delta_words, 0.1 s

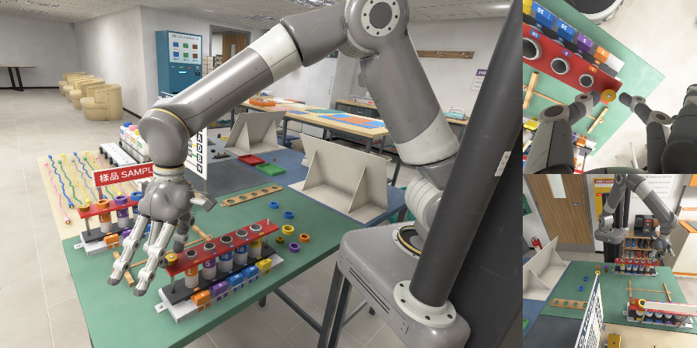R -170 397 496, -2 100 -4, -33 -4 -94, 32, tips 0 -29 176, 30 124 157, 0 26 178, -30 122 159. Base. Camera 1347, 3 37 93, 100 -8 0

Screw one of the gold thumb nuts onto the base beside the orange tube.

R right 0 ccw 26 close 1t500500500i500500500m500500500r500504496 B500500500
